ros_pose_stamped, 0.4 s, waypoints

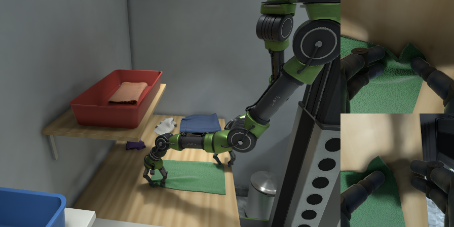R 240 -116 22, -12 0 -99, -99 10 12, 31, tips 0 -24 146, 12 24 147, -12 24 147. L 581 81 22, -11 1 -99, 99 4 -11, 31, tips 0 25 146, 12 -23 147, -12 -23 147. Base. Camera 392 937 806, 13 -89 -43, -99 -14 0
right_pose: {position: {x: 0.2403, y: -0.1160, z: 0.0221}, orientation: {x: 0.669, y: -0.740, z: -0.042, w: 0.045}}
right_gripper: {position: 0.0310}
right_thumb: {thumb_x: 0.0000, thumb_y: -0.0244, thumb_z: 0.1456}
right_index: {index_x: 0.0115, index_y: 0.0235, index_z: 0.1465}
right_middle: {middle_x: -0.0115, middle_y: 0.0238, middle_z: 0.1467}
left_pose: {position: {x: 0.5809, y: 0.0812, z: 0.0216}, orientation: {x: -0.690, y: -0.721, z: 0.034, w: 0.045}}
left_gripper: {position: 0.0313}
left_thumb: {thumb_x: 0.0000, thumb_y: 0.0252, thumb_z: 0.1462}
left_index: {index_x: 0.0115, index_y: -0.0231, index_z: 0.1466}
left_middle: {middle_x: -0.0115, middle_y: -0.0234, middle_z: 0.1465}
base: {forward: 0.0000, left: 0.0000, turn_left: 0.000}

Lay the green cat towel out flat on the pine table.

right_pose: {position: {x: 0.2430, y: -0.1158, z: 0.0343}, orientation: {x: 0.672, y: -0.738, z: -0.043, w: 0.046}}
right_gripper: {position: 0.0314}
right_thumb: {thumb_x: 0.0000, thumb_y: -0.0254, thumb_z: 0.1456}
right_index: {index_x: 0.0115, index_y: 0.0236, index_z: 0.1471}
right_middle: {middle_x: -0.0115, middle_y: 0.0241, middle_z: 0.1470}
left_pose: {position: {x: 0.5806, y: 0.0816, z: 0.0260}, orientation: {x: -0.690, y: -0.721, z: 0.035, w: 0.045}}
left_gripper: {position: 0.0326}
left_thumb: {thumb_x: 0.0000, thumb_y: 0.0263, thumb_z: 0.1459}
left_index: {index_x: 0.0115, index_y: -0.0237, index_z: 0.1471}
left_middle: {middle_x: -0.0115, middle_y: -0.0239, middle_z: 0.1470}
base: {forward: -0.0001, left: 0.0000, turn_left: 0.000}
